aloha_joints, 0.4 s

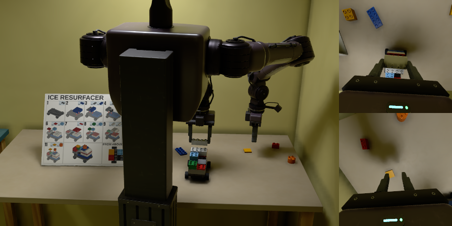R joints 88 45 -120 82 -59 3 39, 508 -301 82, -1 0 -100, -100 2 1, 35. L joints 85 -5 -109 92 -72 -6 12, 341 -89 124, 0 0 -100, 8 -100 0, 63. Torso joints 811. Base. Camera -1221 -322 852, 91 21 -36, 22 -97 0
[1.487, -0.086, -1.901, 1.611, -1.256, -0.099, 0.204, 0.57, 1.539, 0.789, -2.093, 1.431, -1.027, 0.052, 0.682, 0.32, 0.811, 0.000, 0.000, 0.000]

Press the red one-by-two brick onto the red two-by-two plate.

[1.486, -0.086, -1.901, 1.612, -1.255, -0.100, 0.202, 0.46, 1.468, 0.637, -2.158, 0.965, -0.967, 0.274, 0.492, 0.32, 0.811, 0.000, 0.000, 0.000]
